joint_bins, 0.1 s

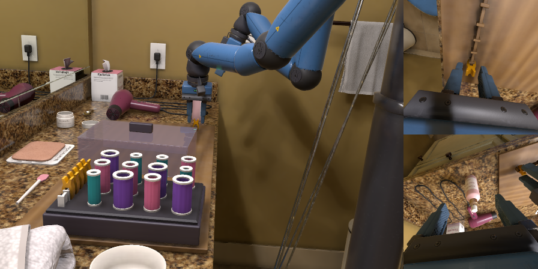R joints 49 -3 133 17 -111 -34, 355 -440 196, 39 -4 -92, 10 99 0, 94. L joints -51 36 53 6 -82 -39, 427 -259 55, -1 -17 -99, 100 0 -1, 33. Torso joints 795. Base. Camera 356 1045 399, 4 -96 -29, -100 -6 6

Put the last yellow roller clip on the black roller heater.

128 128 128 128 128 128 255 128 129 124 128 131 128 90 128 128 128 128
